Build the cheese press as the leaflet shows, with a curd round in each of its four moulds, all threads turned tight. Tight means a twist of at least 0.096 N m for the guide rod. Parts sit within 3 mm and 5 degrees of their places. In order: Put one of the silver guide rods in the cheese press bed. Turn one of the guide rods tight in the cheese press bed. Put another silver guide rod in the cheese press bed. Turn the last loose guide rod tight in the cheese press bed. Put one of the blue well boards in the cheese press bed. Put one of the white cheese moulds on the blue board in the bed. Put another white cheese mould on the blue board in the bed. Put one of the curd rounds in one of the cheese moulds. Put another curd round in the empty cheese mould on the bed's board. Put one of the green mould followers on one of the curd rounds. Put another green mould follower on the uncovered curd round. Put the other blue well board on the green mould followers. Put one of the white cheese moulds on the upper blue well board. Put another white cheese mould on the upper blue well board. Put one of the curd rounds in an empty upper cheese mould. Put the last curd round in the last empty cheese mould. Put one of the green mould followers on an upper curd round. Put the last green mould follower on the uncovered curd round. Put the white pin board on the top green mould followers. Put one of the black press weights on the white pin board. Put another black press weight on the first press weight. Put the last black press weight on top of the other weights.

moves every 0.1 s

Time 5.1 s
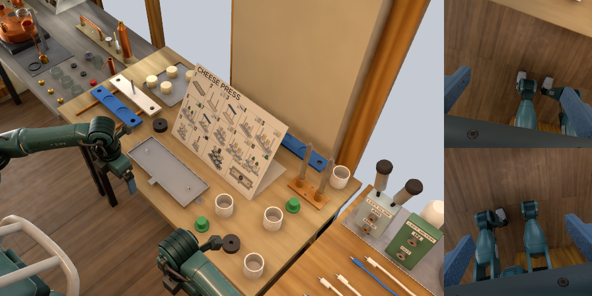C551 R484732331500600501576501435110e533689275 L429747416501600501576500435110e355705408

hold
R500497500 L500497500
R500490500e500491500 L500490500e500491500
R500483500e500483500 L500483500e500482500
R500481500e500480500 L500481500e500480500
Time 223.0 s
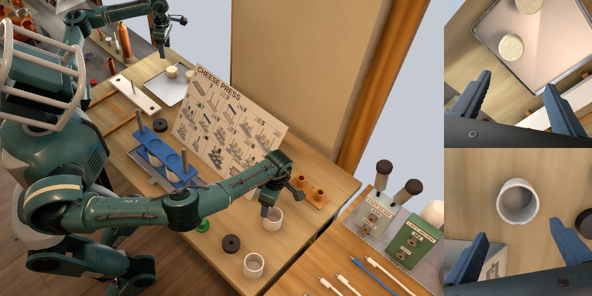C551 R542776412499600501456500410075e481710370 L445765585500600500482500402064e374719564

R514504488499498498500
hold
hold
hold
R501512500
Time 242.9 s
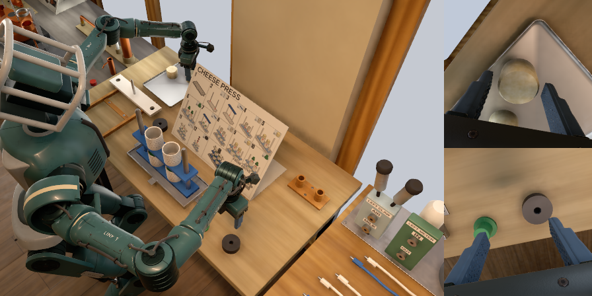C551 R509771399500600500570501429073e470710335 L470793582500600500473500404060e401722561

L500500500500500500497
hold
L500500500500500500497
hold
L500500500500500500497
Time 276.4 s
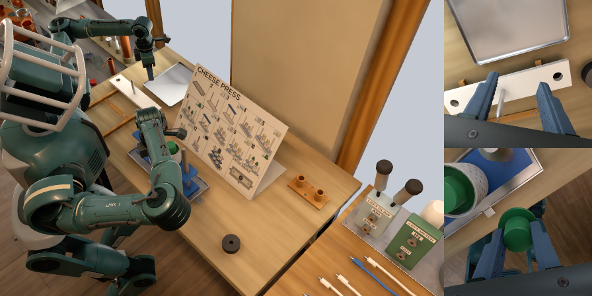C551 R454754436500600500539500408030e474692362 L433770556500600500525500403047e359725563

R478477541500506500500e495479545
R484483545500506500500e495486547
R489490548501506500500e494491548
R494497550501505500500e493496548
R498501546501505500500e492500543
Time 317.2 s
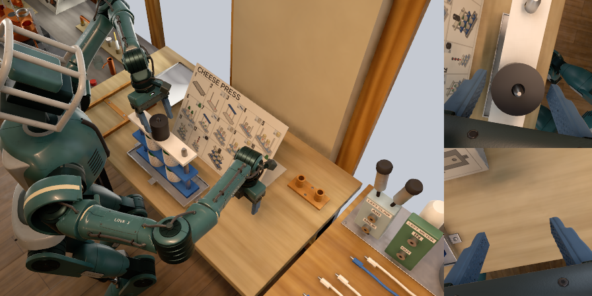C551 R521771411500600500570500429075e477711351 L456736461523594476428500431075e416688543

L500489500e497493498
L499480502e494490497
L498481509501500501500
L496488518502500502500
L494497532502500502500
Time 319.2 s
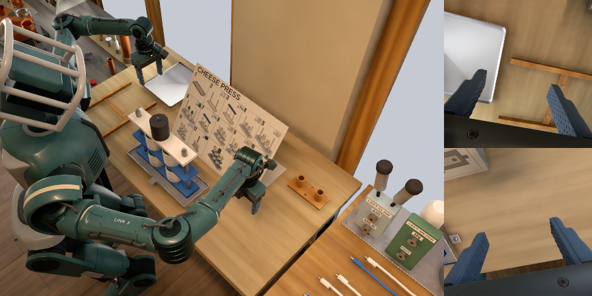C551 R522771411500600500570500429075e477711351 L436765545502600496429499430075e364722564

L490521539504500502500
L493516529503500502500
L497509516
hold
hold
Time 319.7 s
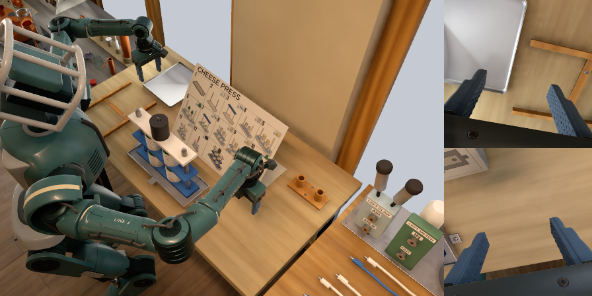C551 R521771411500600500570500429075e477711351 L433771556500600499429500430075e359725563

hold
hold
hold
L500500500
hold
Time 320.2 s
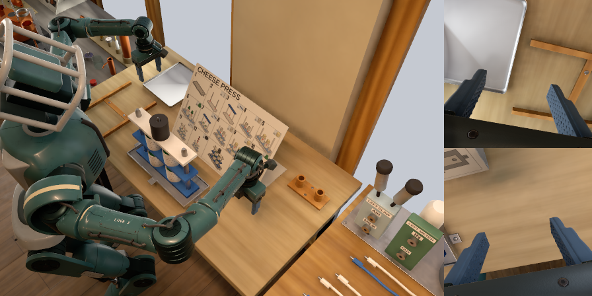C551 R521771411500600500570500429075e477711351 L433771555500600500429500430075e359725563

hold
hold
hold
hold
hold
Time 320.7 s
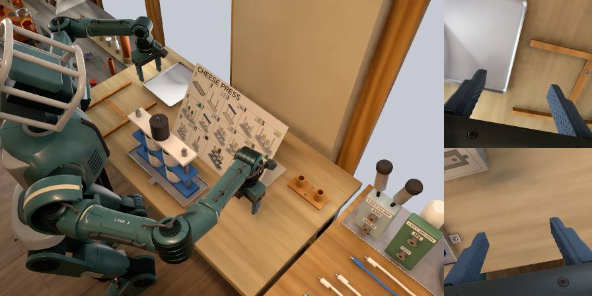C551 R521771411500600500570500429075e477711351 L433771555500600500429500430075e359725563

done
